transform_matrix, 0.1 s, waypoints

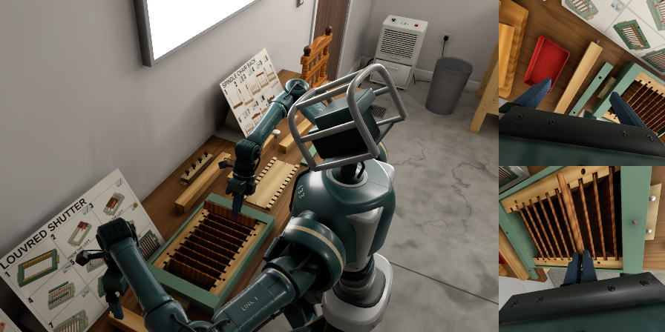R 348 -16 115, 0 34 -94, 0 -94 -34, 6. L 410 413 186, 1 0 -100, 26 -97 0, 110. Base. Camera -104 829 1075, 34 -70 -63, -89 -46 3
right matrix: 1.000 -0.004 -0.005 0.348 -0.002 -0.941 0.340 -0.016 -0.006 -0.340 -0.941 0.115; gripper: 0.006
left matrix: 0.965 0.261 0.006 0.410 0.262 -0.965 -0.001 0.413 0.006 0.003 -1.000 0.186; gripper: 0.110
base: 0.000 0.000 0.000

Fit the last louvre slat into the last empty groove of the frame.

right matrix: 1.000 -0.006 0.003 0.351 -0.007 -0.926 0.377 0.018 0.000 -0.377 -0.926 0.116; gripper: 0.000
left matrix: 0.965 0.262 0.006 0.410 0.262 -0.965 -0.002 0.413 0.005 0.003 -1.000 0.186
base: -0.001 0.000 0.000
